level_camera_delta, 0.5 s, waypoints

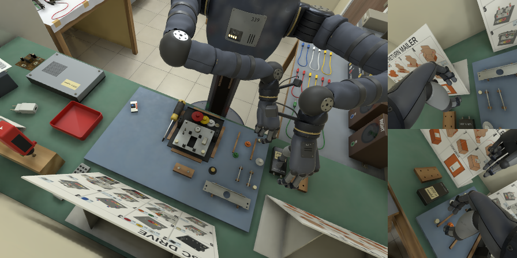R 322 629 399, 0 100 -3, 14 -3 -99, 34, tips 14 22 125, 24 72 126, 6 71 126, -10 41 66, -21 39 60. L 311 544 215, 1 100 0, 1 0 100, 34, tips 15 -22 124, 24 -71 126, 6 -72 126, -10 -40 66, -21 -39 59. Camera 708, 9 84 54, 99 -10 0

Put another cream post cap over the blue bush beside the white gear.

R513536503498500499501t500500500i500500500m500500500r500500499l499500500 L499500500500500500499t500500500i500500500m500500500r500500500l500500499
